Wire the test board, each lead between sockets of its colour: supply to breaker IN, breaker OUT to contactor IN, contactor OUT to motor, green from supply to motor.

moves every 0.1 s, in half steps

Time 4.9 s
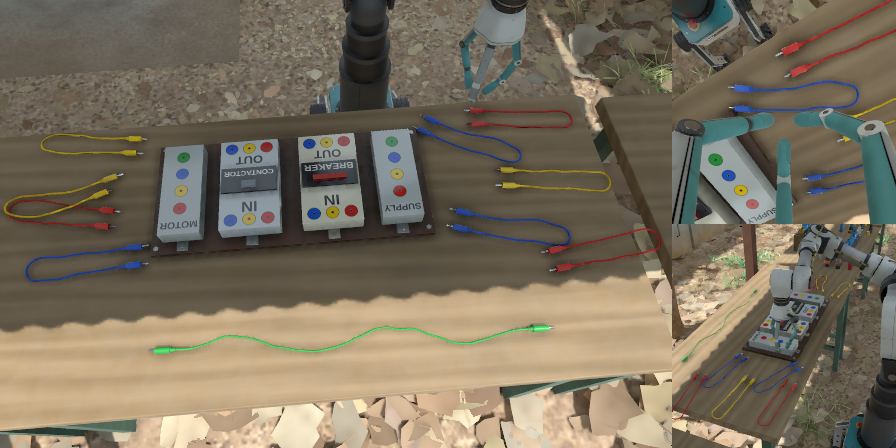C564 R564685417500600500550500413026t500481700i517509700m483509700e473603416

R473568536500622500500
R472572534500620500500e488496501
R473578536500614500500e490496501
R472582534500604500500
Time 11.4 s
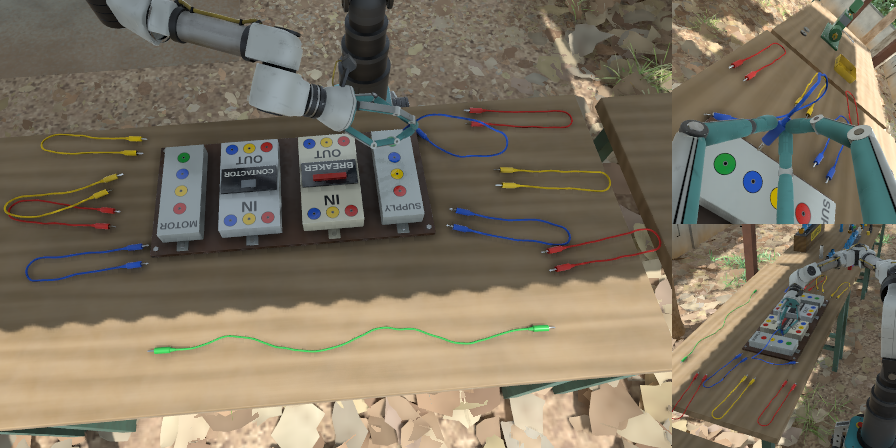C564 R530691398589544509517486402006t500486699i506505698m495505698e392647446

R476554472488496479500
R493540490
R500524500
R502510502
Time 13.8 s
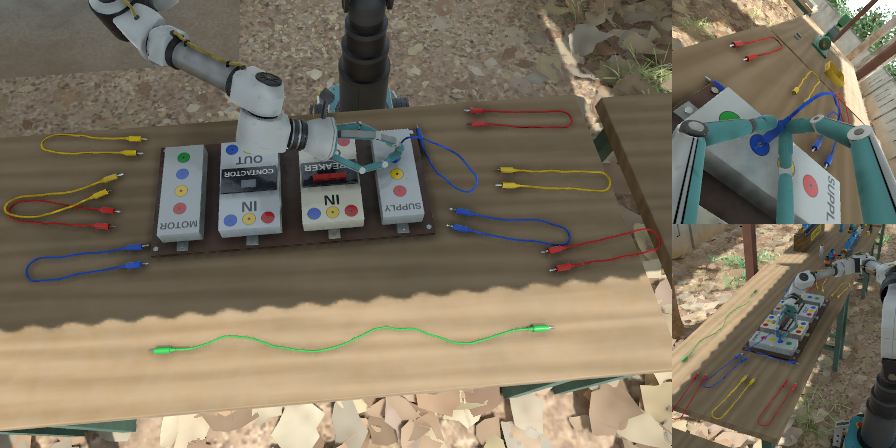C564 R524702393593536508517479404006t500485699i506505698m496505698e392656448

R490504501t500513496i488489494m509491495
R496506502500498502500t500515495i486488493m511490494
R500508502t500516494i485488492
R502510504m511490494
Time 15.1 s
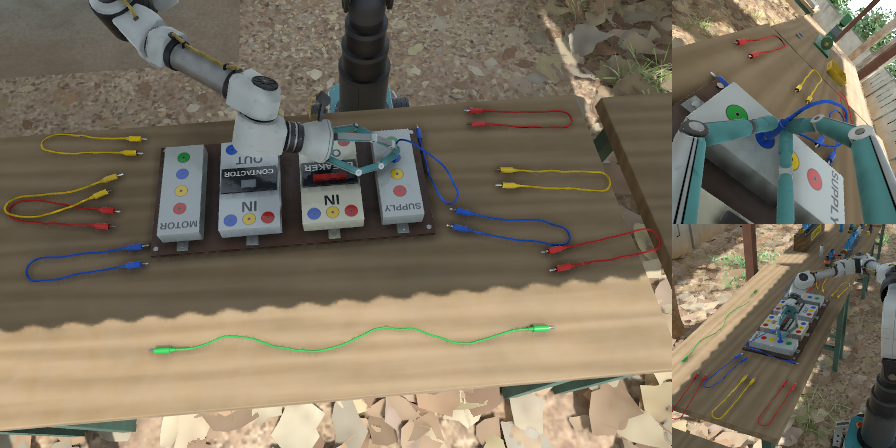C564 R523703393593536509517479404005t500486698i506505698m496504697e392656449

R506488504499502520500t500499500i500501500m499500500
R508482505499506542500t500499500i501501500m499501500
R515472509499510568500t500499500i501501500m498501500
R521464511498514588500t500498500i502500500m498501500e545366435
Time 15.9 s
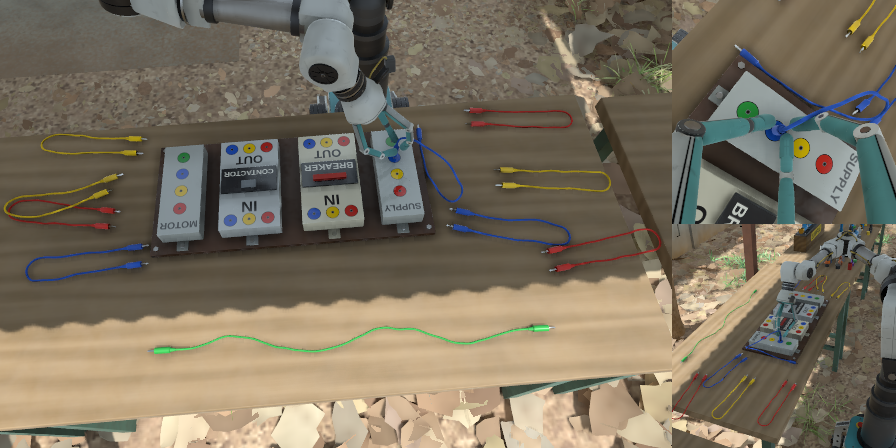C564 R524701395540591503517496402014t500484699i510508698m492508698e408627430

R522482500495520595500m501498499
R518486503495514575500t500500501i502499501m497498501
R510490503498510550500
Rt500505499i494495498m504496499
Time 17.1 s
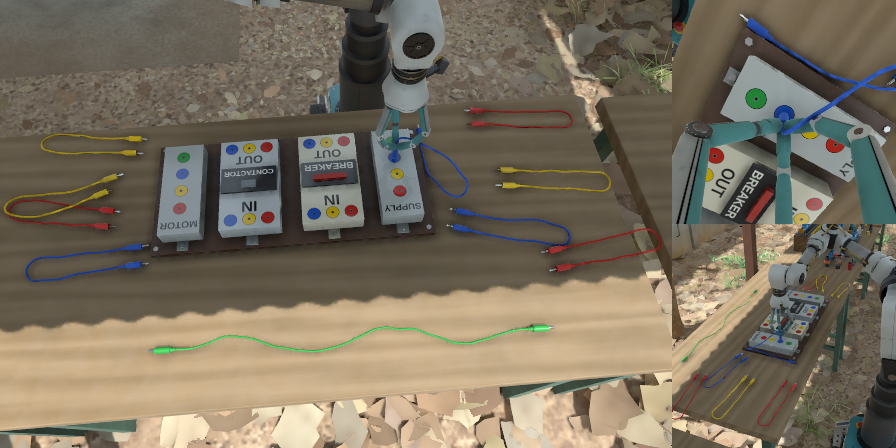C564 R524699394500600500510500400001t500491698i505504698m495502697e437610419

R502518502i485490493m515492493
R500528504t500513495i484490492m516491493
R498534504
R496538504i485489493
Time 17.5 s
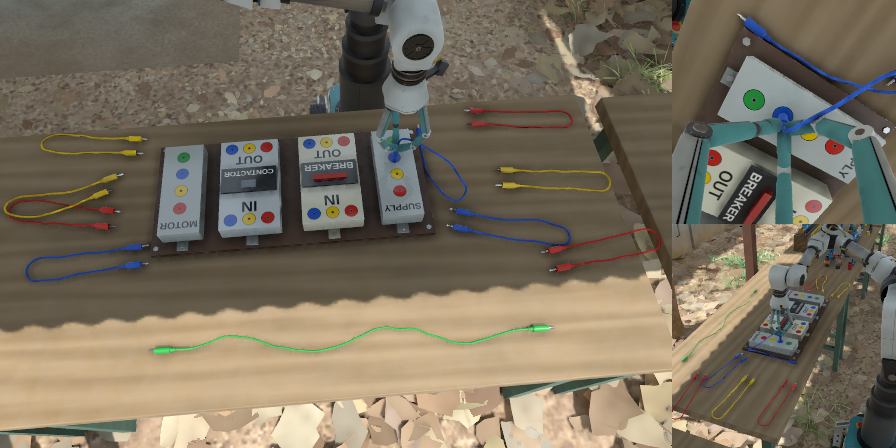C564 R524700394500600499510499400000t500492697i504505696m497502696e437611418

R496538504
hold
hold
hold
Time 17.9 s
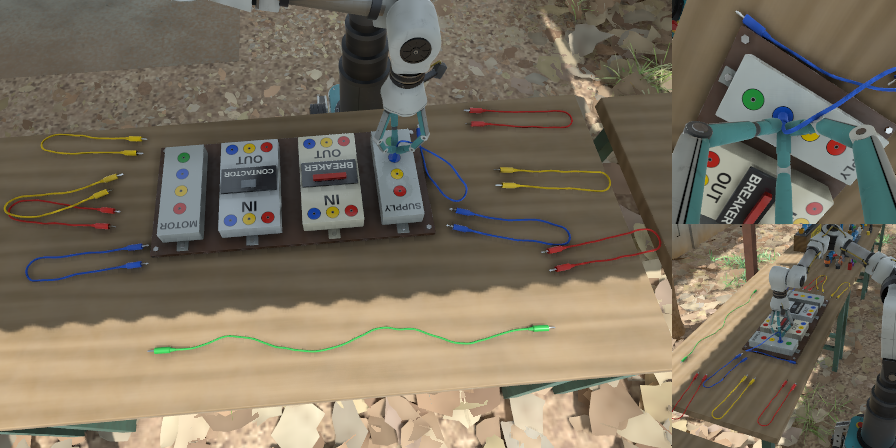C564 R524702394501600499510499400000t500491697i504505696m497502696e437612418

hold
hold
R500510504t500513496i486489495m514492495
R502492502t500508498i492493498m507496498
R502462502500500502500t500496501i505500502m495503502
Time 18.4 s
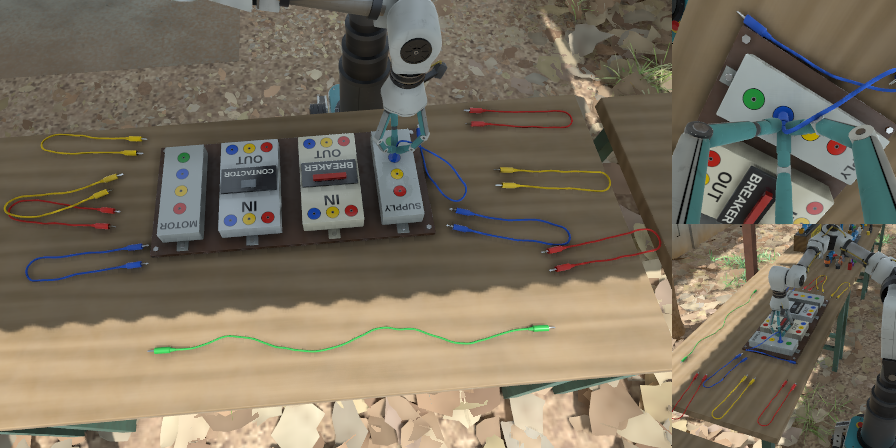C564 R524701394500600500510500400000t500491698i504505697m497502696e437612418

R504430502498494500500t500490502i512504503m487507503e497464512
R506406504498462500500t500490502i513505503m486508503e491456517
R507402508498428500500t500493501
R511416511500396500500t500498500m497502500
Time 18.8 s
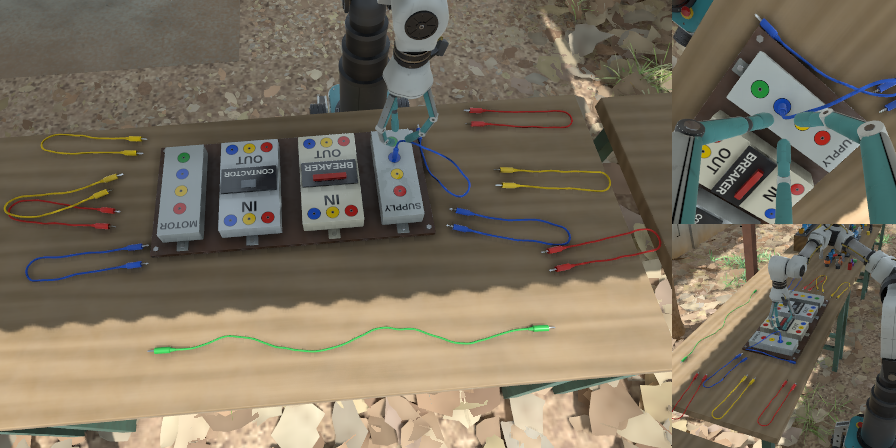C564 R524689394500600499530499405026t500480700i517510700m483509700e437607420

R517432515500380502500i500500499
R524448520500372502500t500501500e514502495
R530460526500370502500e518506493
R536472529500368502500e521510490
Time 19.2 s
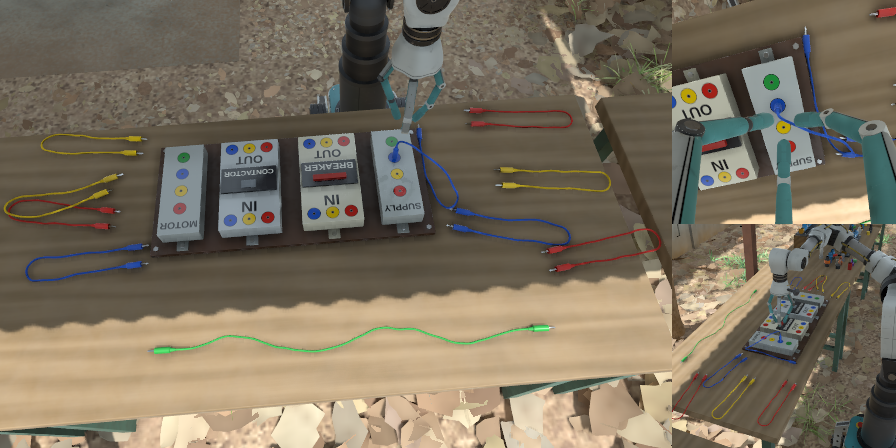C564 R528681396500600499582499443025t500481700i516510699m483509699e438606420

R538480531500368502500e523516488
R538490531500368502500e529518486
R538496531500368502500
R536500529500368502500
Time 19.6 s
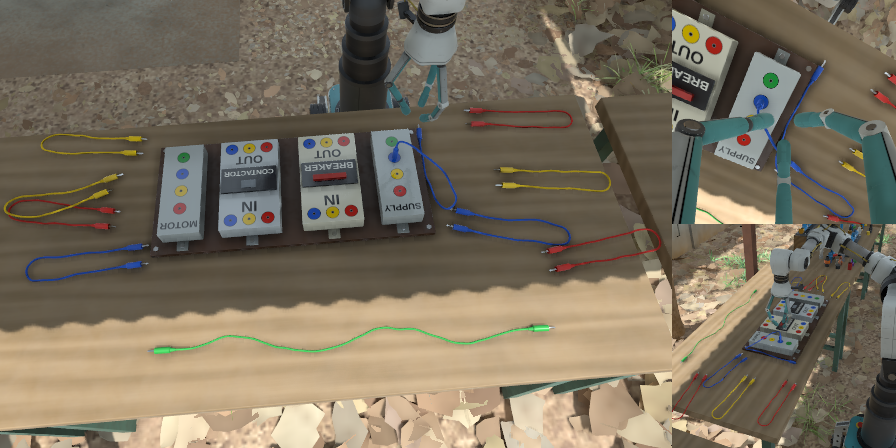C564 R533679401500600499600500509025t500481700i516510699m483510699e443608418

R536504529500368502500
R534508528500368500500e523530486
R534512528500368500500
R532516526500368500500
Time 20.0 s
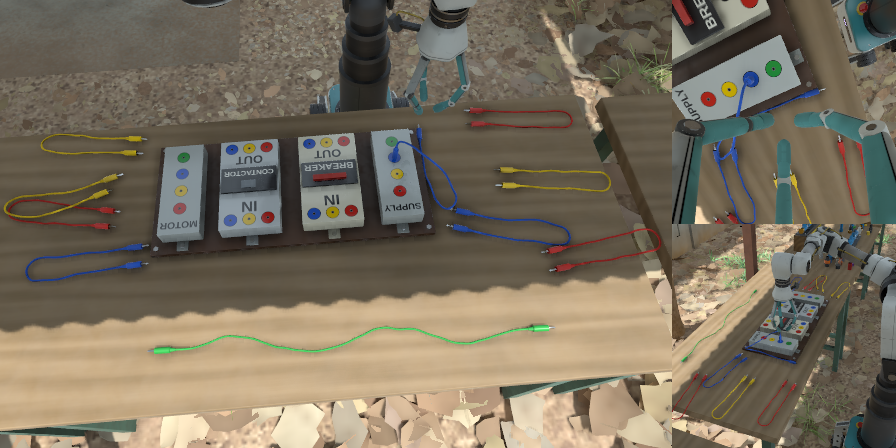C564 R538681405500600499571500571025t500481700i516510699m483510699e447612415

R532520526500368502500
R530526524500368502500e527536488
R526530522500368502500
R521534518500368500500
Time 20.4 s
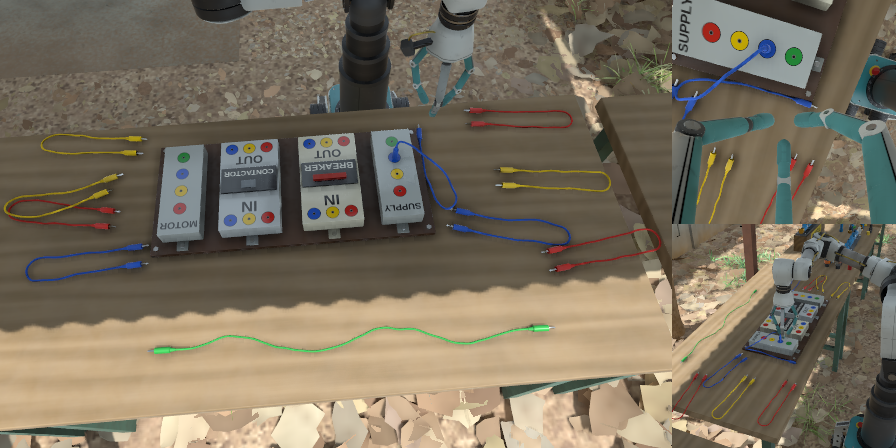C564 R543685408500600500509500600025t500481700i516510699m483510699e451618413

R519538517500368500500
R517544513500368500500e509546491
R515546511500368500500e510542493
R511550509500368500500
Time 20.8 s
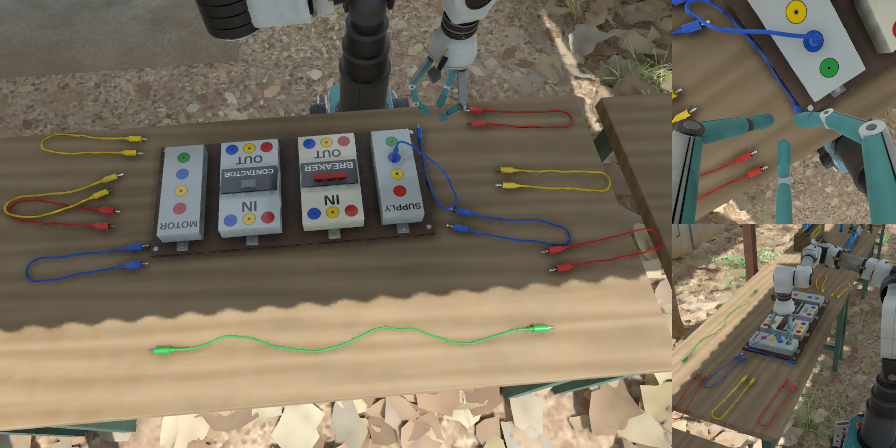C564 R545691409500600500444500583025t500481700i516510699m483510699e454624412

R509554509500368500500
R507560508500370500500
R507566508500376500500
R507570508500404500500
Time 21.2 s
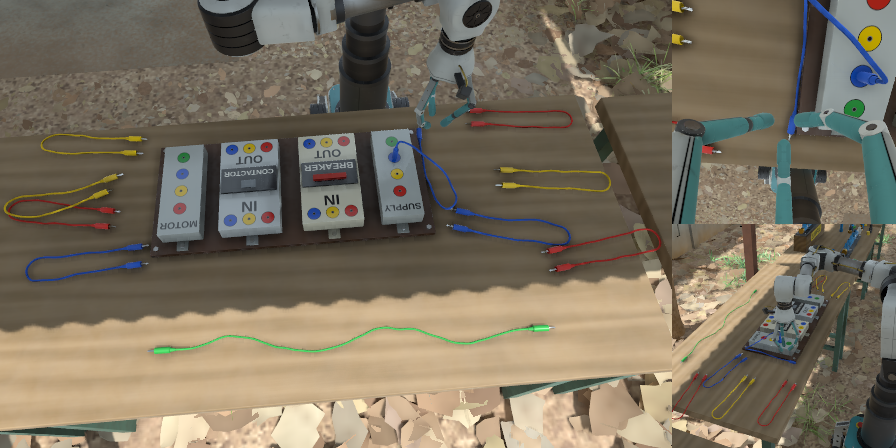C564 R546701410500600500404500530025t500481700i516510699m483510699e454632411

R506570506500438500500
R504552506500468500500
R504530504
hold
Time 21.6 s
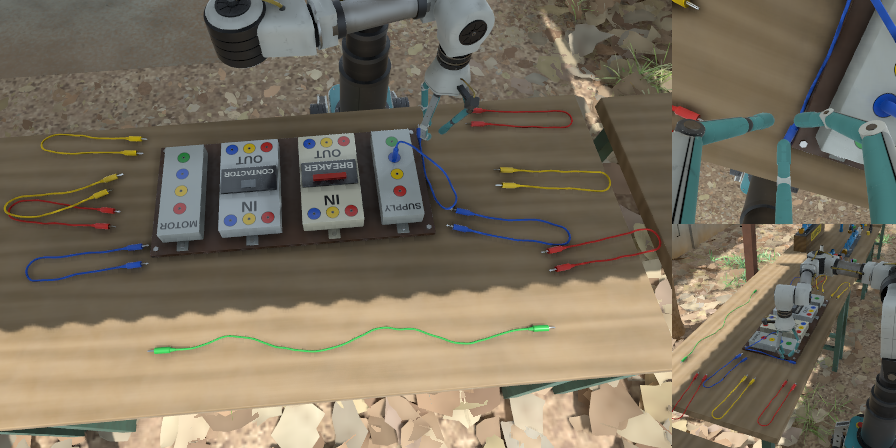C564 R546709411500600500401500510025t500481700i516510699m483510699e455638411

hold
hold
hold
R493504519484492499500
R485510535470484498500e482490501
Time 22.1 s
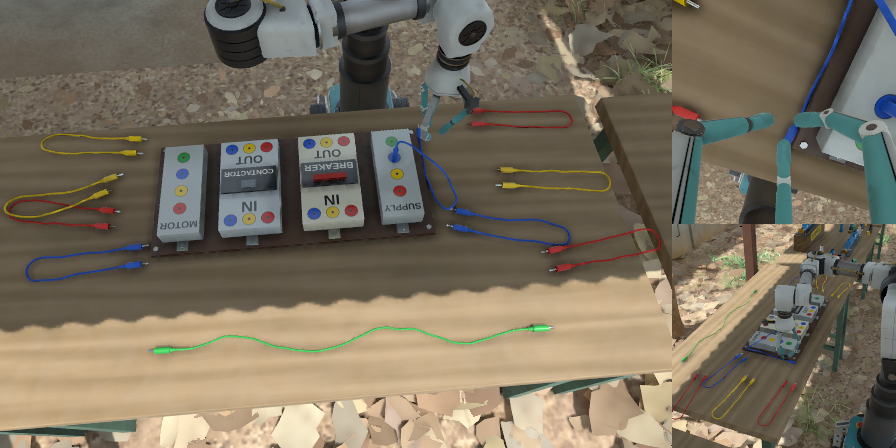C564 R546709411500600499400500509025t500481700i516510699m483510699e455638411

R478514550454474497500
R476516556444470496500
R478524556444470498500
R480532552448472500500
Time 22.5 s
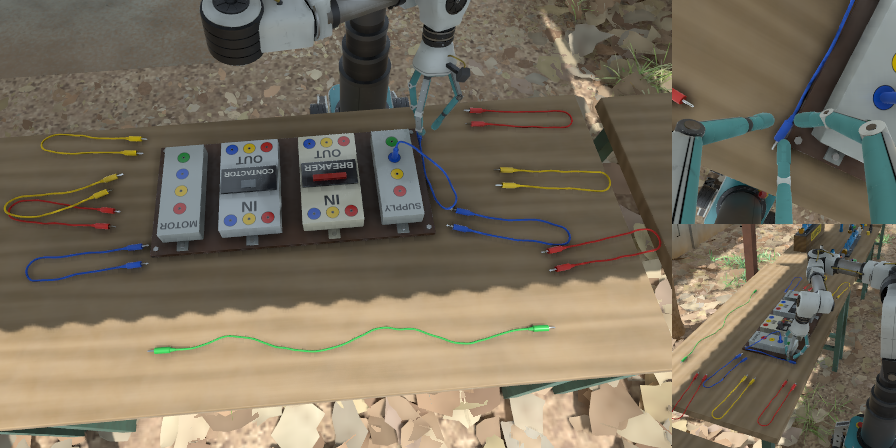C564 R543712416503596473400501495025t500481700i516510699m483510699e453637411

R487536539464480501500
R492536525478488500500
R497530510
R500522504
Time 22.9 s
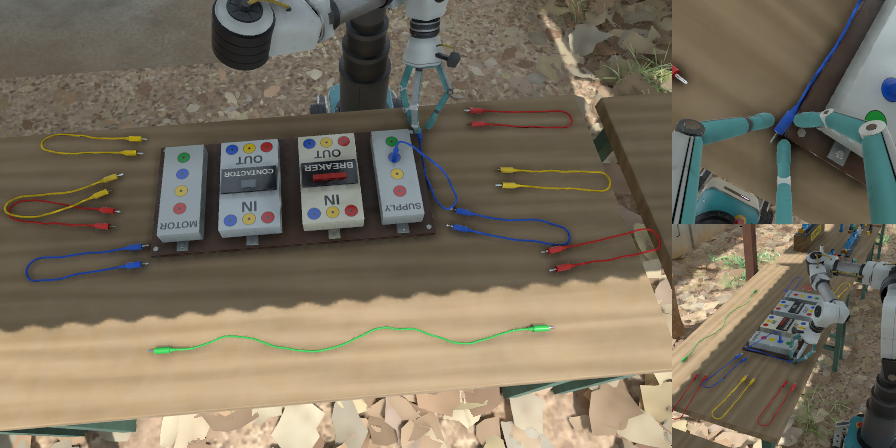C564 R541717420506591458401500486025t500481700i516510699m483510699e456640411

R506512502
R514506501
R522502502
R528500502m500500501
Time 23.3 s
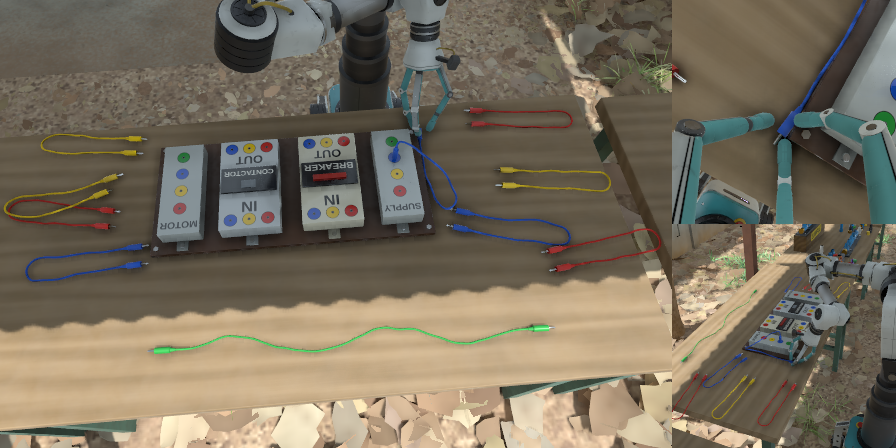C564 R542719420506590458401500486025t500481700i516510699m484510699e457641411

R534500502m499499501
R538500499
R540500499m498499501
R542500497m497499501
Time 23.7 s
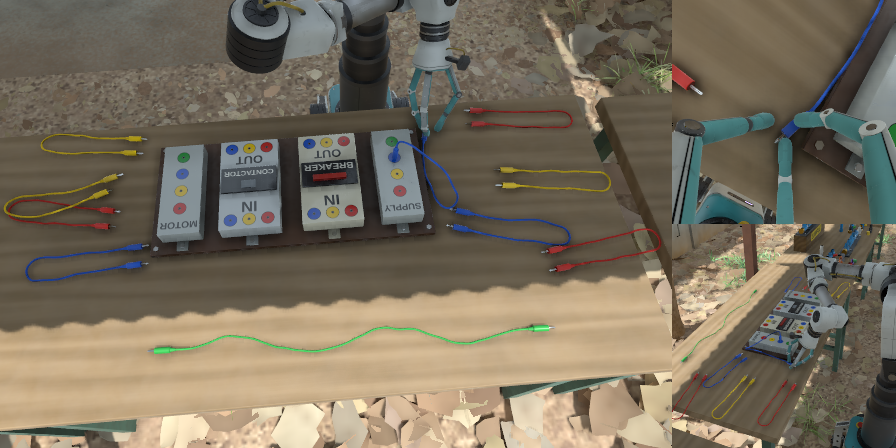C564 R547719420506590458401500486024t500481700i516510699m486510699e462641410

R540500495
R538498495
R526496496m496499502
R516490497502502500500m495499502
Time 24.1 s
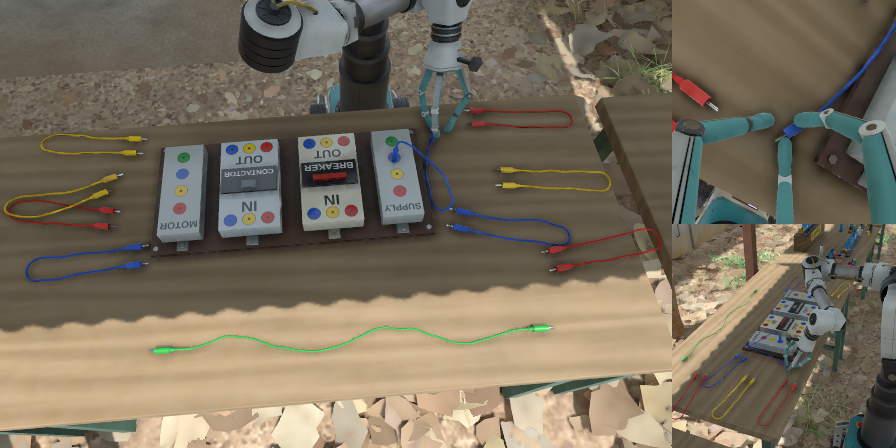C564 R553719419506591458401500486024t500481700i516510699m485510699e467641410

R503474492508506499500
R499456482518514497500
R494448466536530495500m500500499
R491452455554542496500m502501499
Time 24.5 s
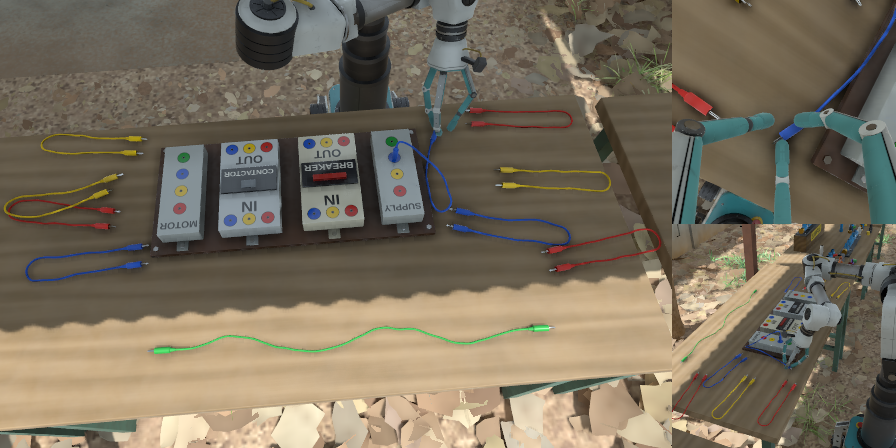C564 R553714417504593465400502492026t500481700i516510699m481509701e465638410

R488462449564550497500
R490468447562550499500
R493476462546538501500
hold
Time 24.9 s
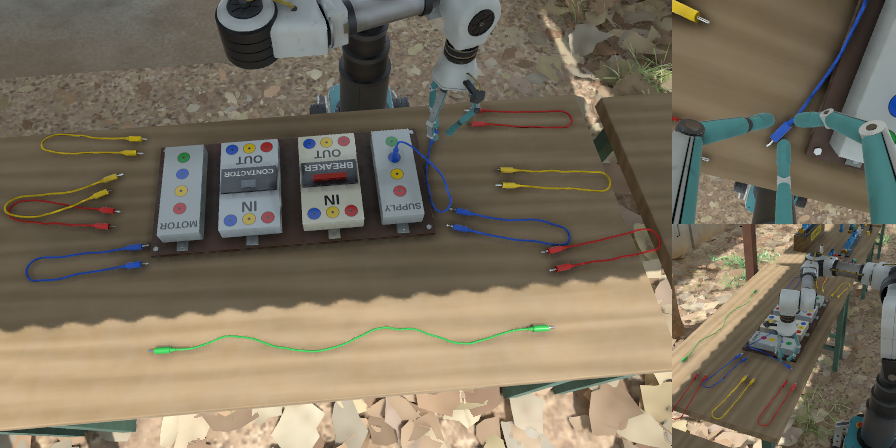C564 R551710411500600492401502516026t500481700i516510699m483510700e459638411

R500492494
hold
hold
hold
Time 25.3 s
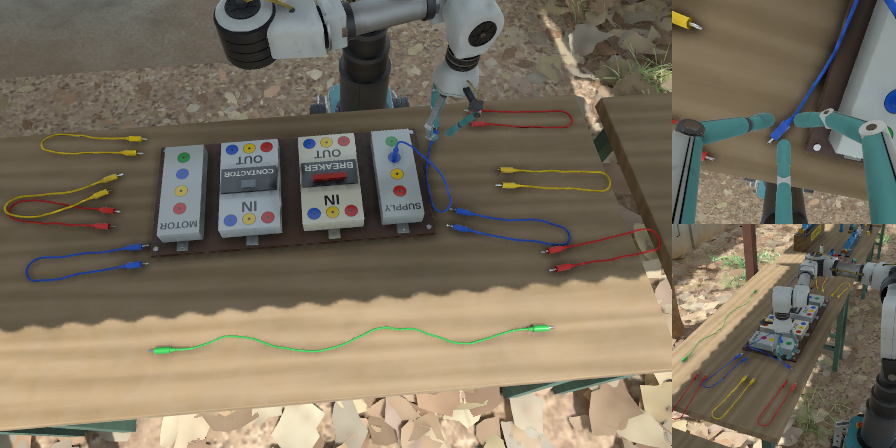C564 R550709410500600500402500522026t500481700i516510699m483510700e459639411

R495514510500498500500
R489528519500496500500
R486544527500492500500
R486550527500492500500
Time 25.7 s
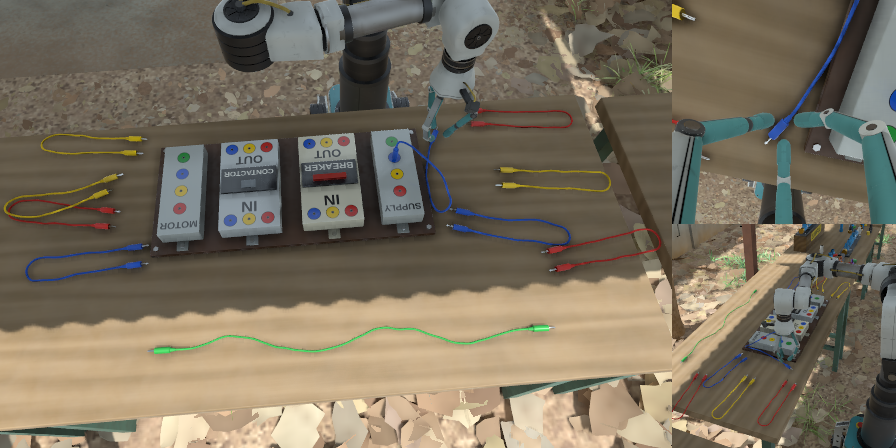C564 R549712412500600500402500521026t500481700i516510699m483510700e457641411

R489548521
R495542512
R499536508
R500530504
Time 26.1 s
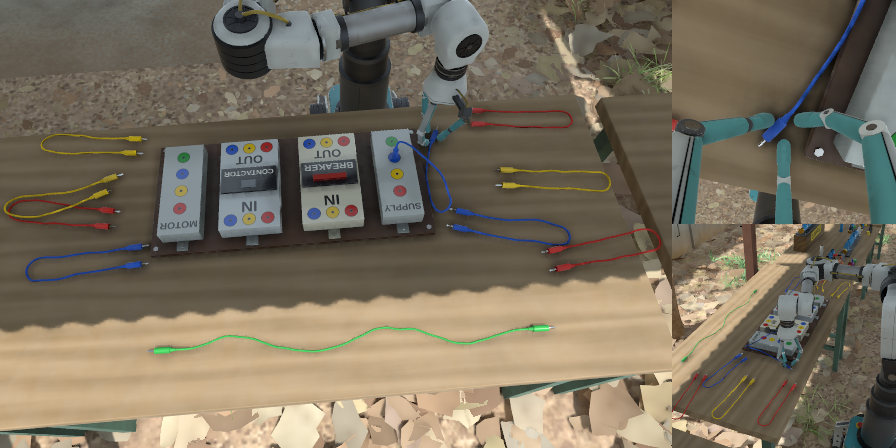C564 R548719414500600500402500518026t500481700i516510699m483510700e456645411

hold
R500514502m501500500
Rt500505500i497498500m504498500
hold
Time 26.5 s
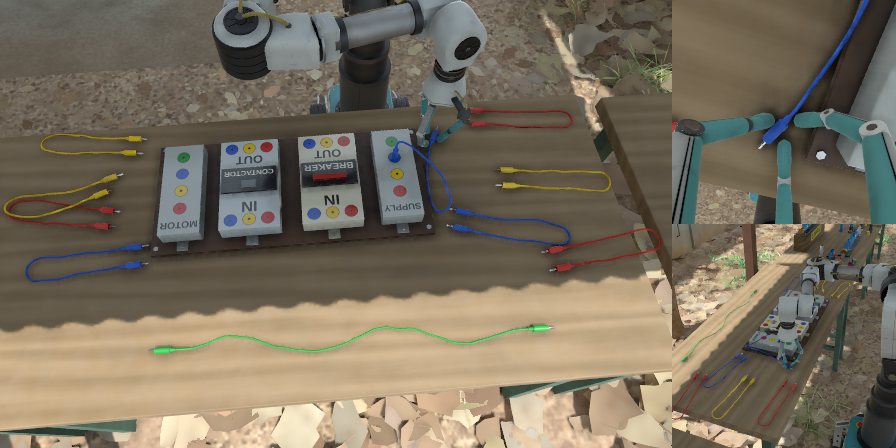C564 R548720414501600500402501518025t500482699i516510699m483510699e456646411

hold
Rt500505500i497498501m503497501
hold
Rt500505500i497498500m503497500
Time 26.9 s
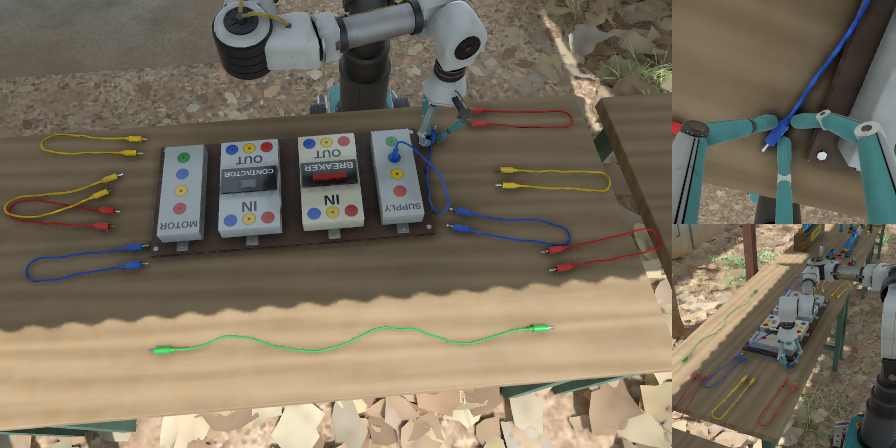C564 R548720414501600500402501518017t500486700i513507699m486508699e456646411

Rt500501500i496498500m504498500
Ri500501500
Rt500505499i496497499m504497499
Rt500511496i489494496m510494496
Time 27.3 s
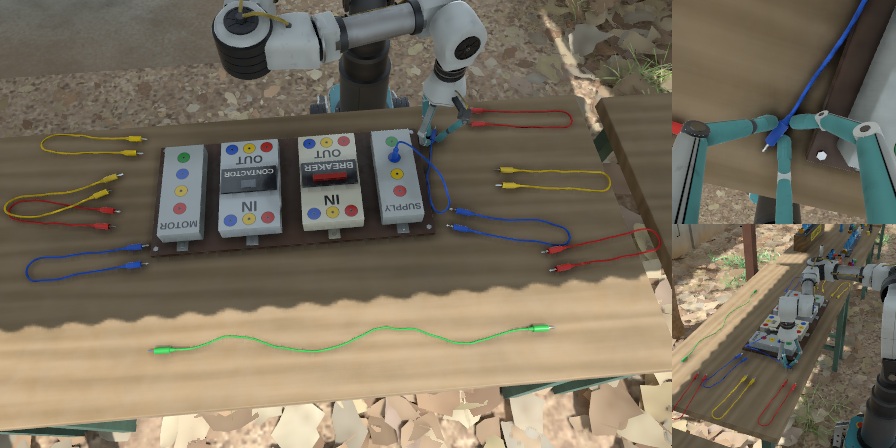C564 R548720414501600500402501518015t500486699i512507699m488507699e456646411

Rt500516494i482489493m516490493
Ri485490493m515489493
Ri488489494m510489495
Rm506489496
Ri489488495m506488497
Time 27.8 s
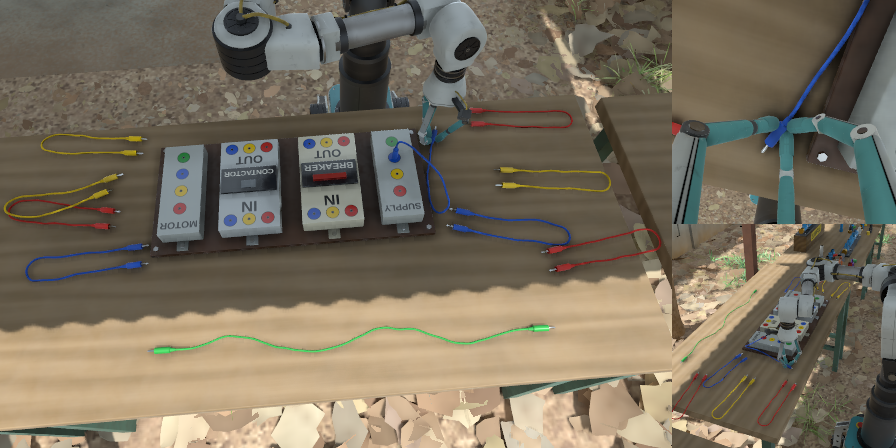C564 R548720414501600499402501518007t500487698i507506698m495506697e456646411

hold
Ri490488495
Rm505487496
hold
R498492502i491488495
R500462502500500502500
R502422500502514498500m504487496
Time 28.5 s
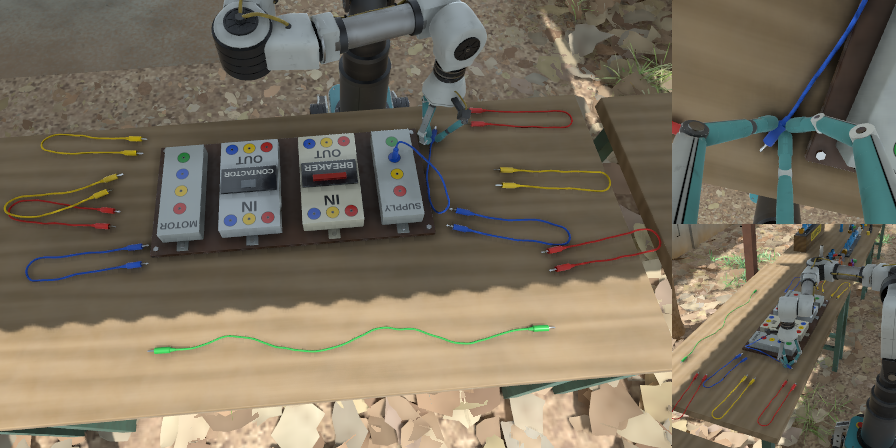C564 R548720414500600500402500518007t500486699i507504698m494505697e456645411

R502384500503536490500t500514496i495490497m501490498
R498366498509562483500t500512497i499492498m498492499
R492368495514584479500i499491498
R479380486522598476500t500514495
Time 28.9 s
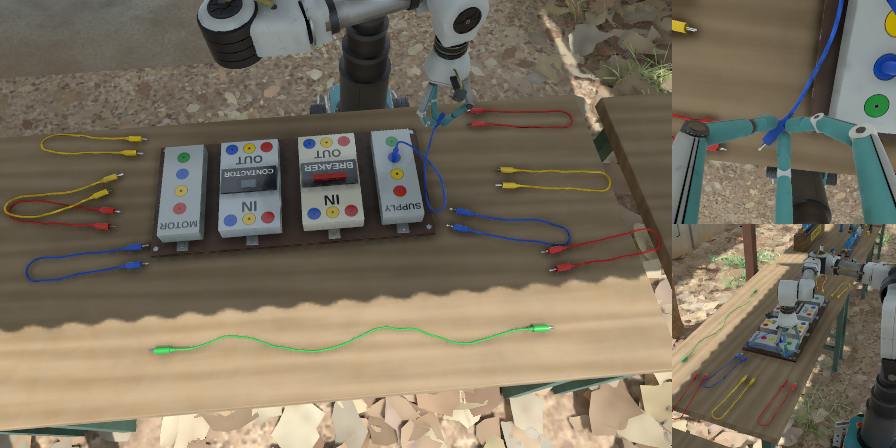C564 R548702414508600502409506542008t500486699i507504698m493504698e451638411

R462398473528606476500t500515495
R445418460532610478500e388490528
R434440449539612479500e382500535
R428460443543612481500t500513496i498492498e383510541
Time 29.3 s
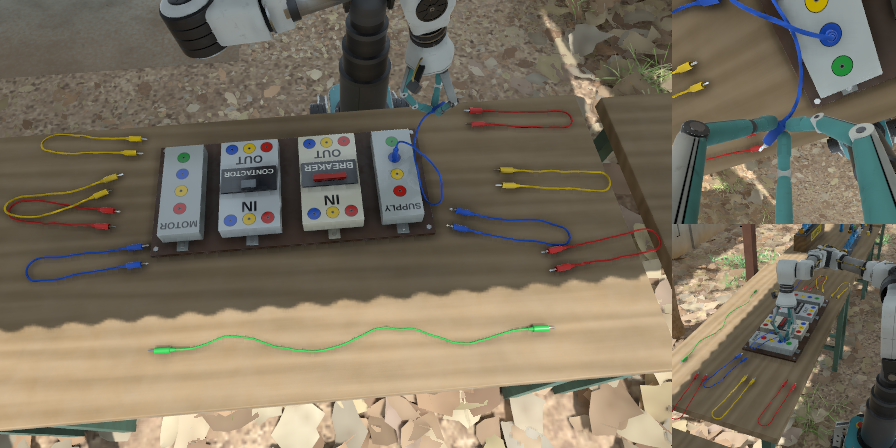C564 R542688409524597508447506585008t500486699i507504698m493504698e436636415

R425474439547610483500e385520547
R423484439553608484500e393524550
R426490441557606486500t500515495e401524551
R426496441561604487500t500513496i491495496m508495496e411522551
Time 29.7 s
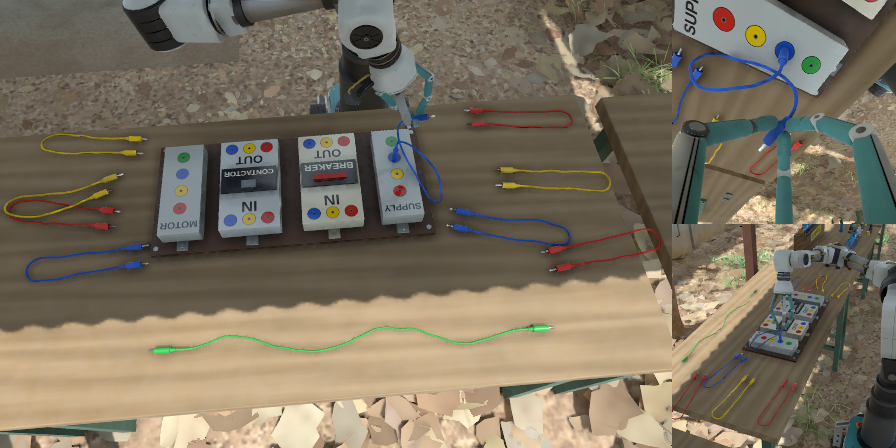C564 R532685401538592514495487599008t500486699i507504698m493504698e419638422

R427498441565602489500e419520550
R427498441570600491500
R428498443574596493500
R428498443578592494500
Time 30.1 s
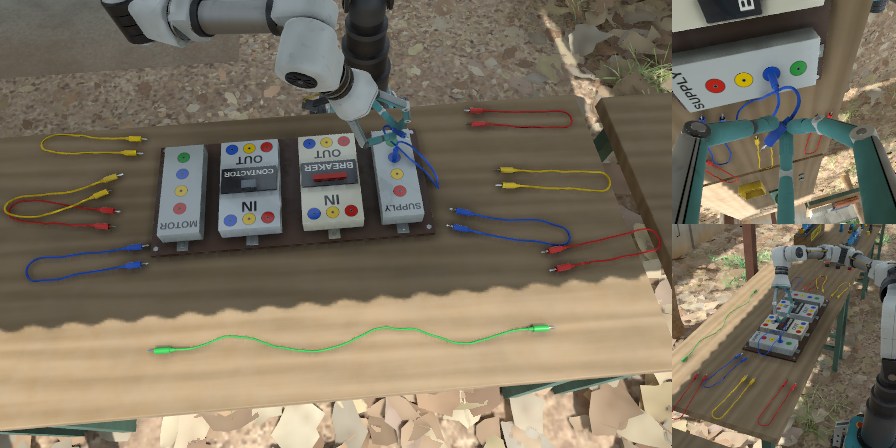C564 R520684392555581520547450573007t500487699i506506698m494506697e408641430

R428498443582590496500
R427500441586586498500e466506529
R426498441588582500500
R423500439592578501500
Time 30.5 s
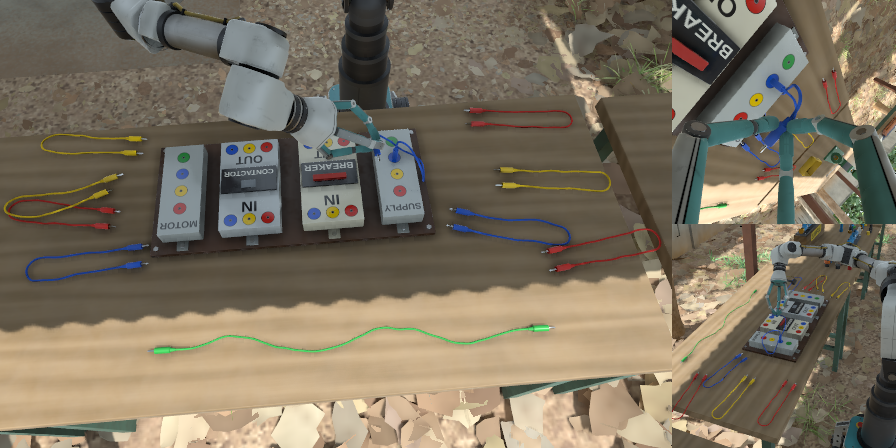C564 R510683383568569525567428517007t500487699i506506698m494506697e402643435

R423498437594574503500
R421502438596570503500
R417504436598566503500e511504489
R415510432601560505500
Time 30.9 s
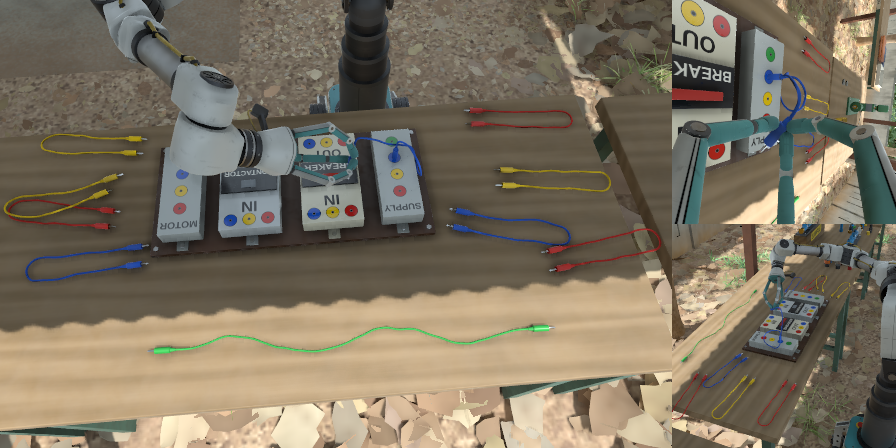C564 R498683374578555529562436455007t500487699i506506698m495506697e402644435

R411518428601554505500
R421538436595546505500
R438566450583538506500
R462580469562528503500
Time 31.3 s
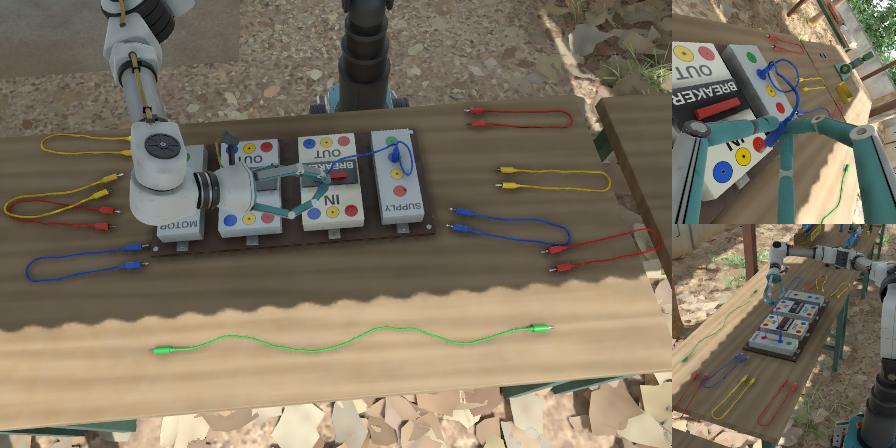C564 R486687363586541532545470416007t500487699i506506698m495506697e408646431

R481580487538516503500e543554479
R492562497
R498538502
hold
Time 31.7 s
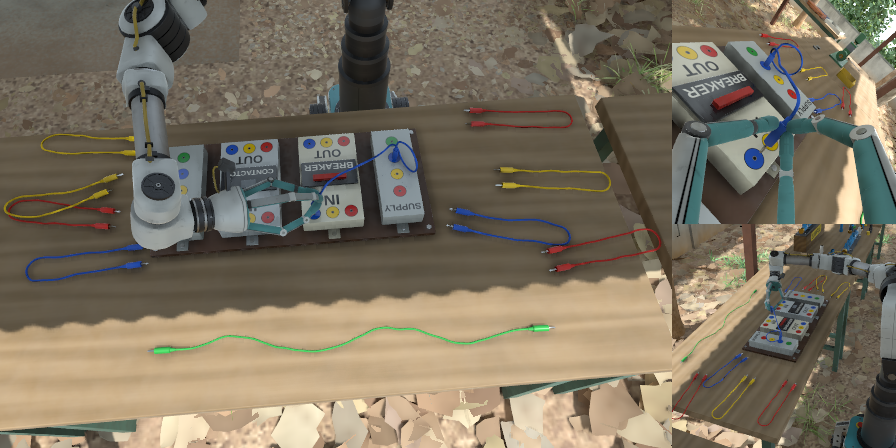C564 R483697361587536533540486409007t500487699i506506698m495506697e412653428

hold
hold
hold
hold
R504506504498500498500
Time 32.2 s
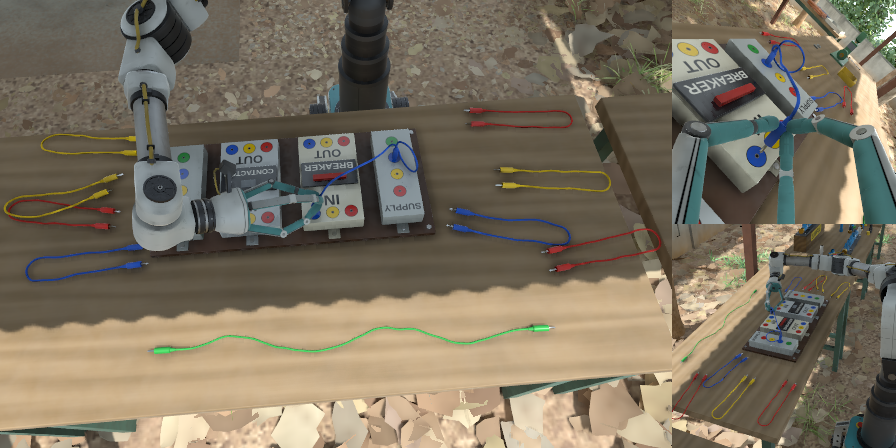C564 R483698361587536532540486409007t500487699i506506698m495506697e412654428

R508514501
R508518501498500498500
R506516502
R504512504
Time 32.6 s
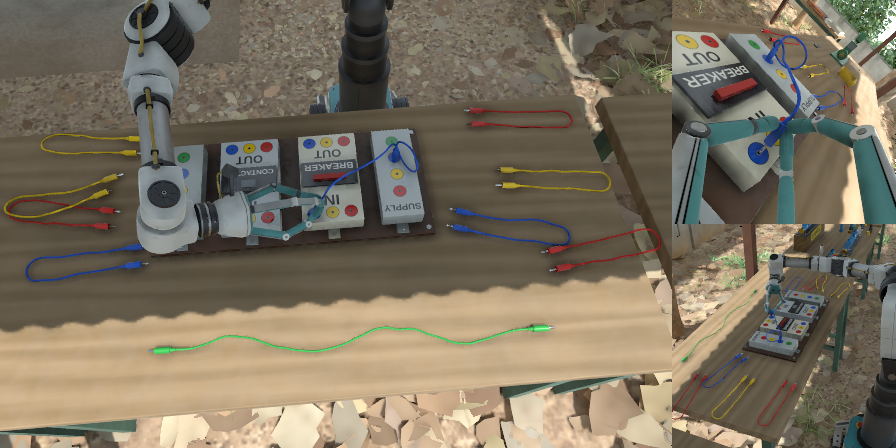C564 R484701361588536532539484409007t500487699i506506698m495506697e413655428

R502508504
R496504500
R488500497
R482496495
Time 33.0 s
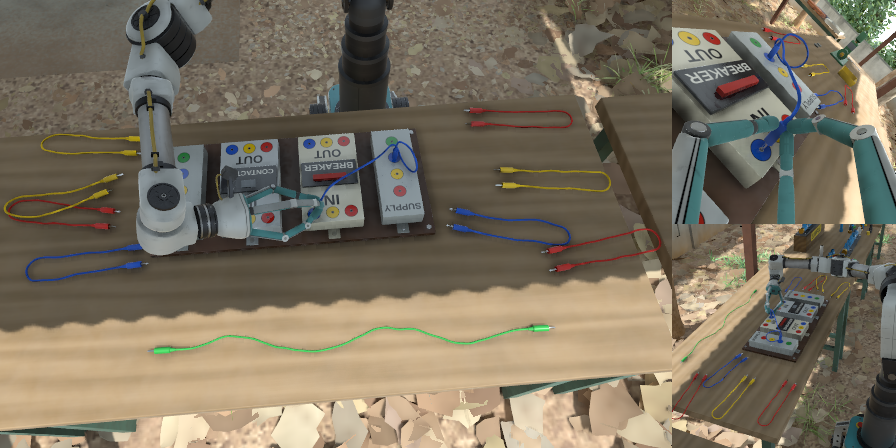C564 R483702361588535532539484409007t500487699i506506698m495506696e414656428

R480498495i491492496m506493498
R484502497t500513496i489491495m507492497
R490504499t500515495i487490494m509491496
R494506500i486489493m509490495
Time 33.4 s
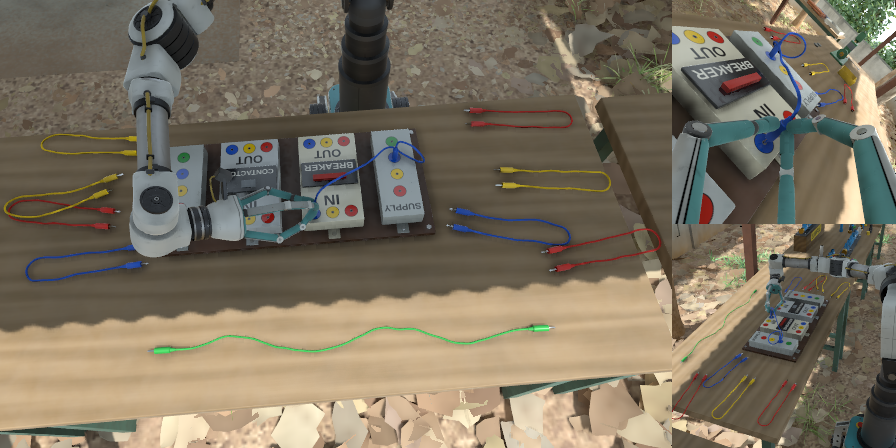C564 R481702360588535532539484409006t500488699i506506698m496506697e415656427

R498508502
R498510504
R500512504
hold
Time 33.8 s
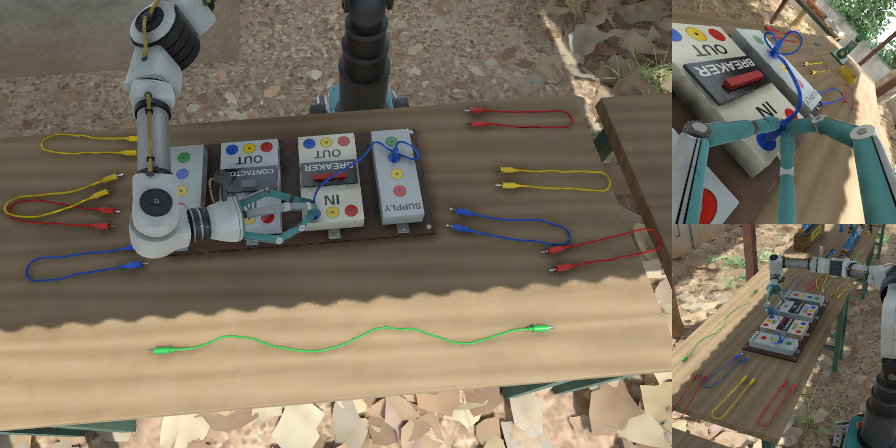C564 R480703360588535532539484409005t500488699i506506698m497506697e416656427

hold
hold
R502502504500500500500t500507498i493494497m504495498
R504496504498500504500t500500501i499500500m500500501
R506488504493502519500t500499500i501500500m499500500
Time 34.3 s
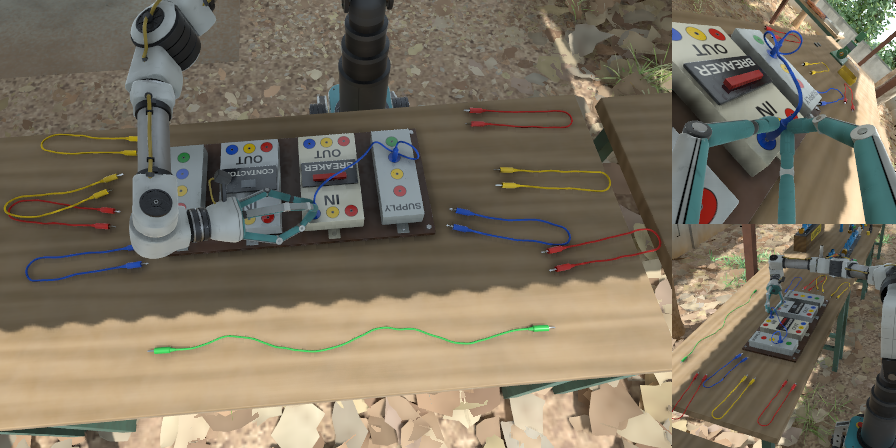C564 R480703360588535532539484409007t500488699i507507698m497506697e416656427

R509478507489506541500t500499500i501500500m498501500e450448524
R513468511481508568500t500498499i501501499m498501499e432416535
R517460515473512590500i502501500m497502500e434392535
R523460516468514607500t500497499i503502500m497502500e459384521
